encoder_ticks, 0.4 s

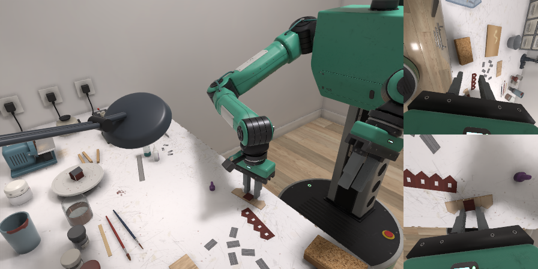R joints 64 13 -74 87 -116 98 56, 584 10 13, 0 -1 -100, 21 -98 1, 24. L joints 65 57 -60 132 -122 94 144, 531 244 179, 50 0 -86, 84 -21 49, 38. Torso joints 549. Camera 998 427 560, -45 -74 -51, -83 55 -7
2779,2201,1208,3038,728,3162,2687,24,2792,2692,1371,3548,655,3121,3681,38,549

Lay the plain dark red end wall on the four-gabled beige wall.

2783,2199,1207,3036,730,3167,2687,31,2792,2692,1371,3548,655,3121,3682,38,549
